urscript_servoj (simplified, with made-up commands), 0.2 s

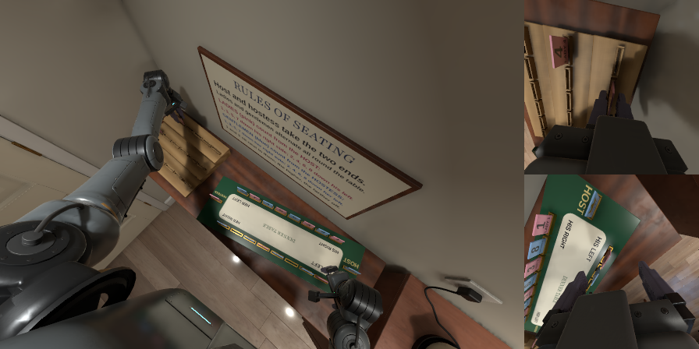R joints -28 13 -17 132 16 -102 49, 252 -204 936, 0 0 -100, -69 -73 0, 94. L joints 38 30 33 34 2 -81 37, 490 673 903, 0 0 -100, 99 -12 0, 20. Torso joints 566. Base. Camera 207 31 1674, 31 20 -93, 55 -84 0
right: servoj([-0.4811, 0.2347, -0.2987, 2.3062, 0.2739, -1.7881, 0.8608])
right: rq_move(0)
left: servoj([0.6663, 0.5221, 0.5771, 0.5879, 0.0435, -1.4099, 0.6485])
left: rq_move(201)
set_torso([0.566])
set_base([0.000, 0.000, 0.0000])

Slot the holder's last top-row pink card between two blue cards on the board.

left: rq_move(255)
